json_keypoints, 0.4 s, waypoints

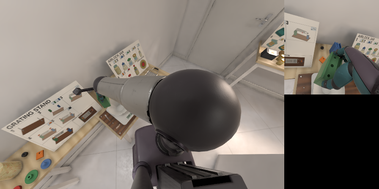R 356 374 265, -7 20 -98, 95 32 0, 82, tips 15 2 124, 21 103 125, 4 96 126, -12 95 122, -28 96 107. Base. Camera 10 148 777, 53 -6 -84, -10 -99 0
{"arm": {"points": [363.9, 349.9, 382.2, 307.4, 357.7, 264.9, 404.1, 390.5, 265.0], "thumb": [15.2, 2.1, 124.4], "index": [21.1, 102.9, 125.2], "middle": [3.8, 95.6, 125.5], "ring": [-12.4, 95.5, 121.6], "little": [-27.8, 96.1, 106.5]}, "base": [0.0, 0.0, 0.000]}

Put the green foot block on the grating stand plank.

{"arm": {"points": [285.9, 356.1, 401.7, 236.8, 344.8, 284.4, 300.8, 404.1, 284.4], "thumb": [16.5, 32.4, 122.6], "index": [21.1, 91.9, 128.2], "middle": [4.1, 86.4, 125.4], "ring": [-11.9, 91.3, 121.9], "little": [-28.0, 97.0, 106.7]}}
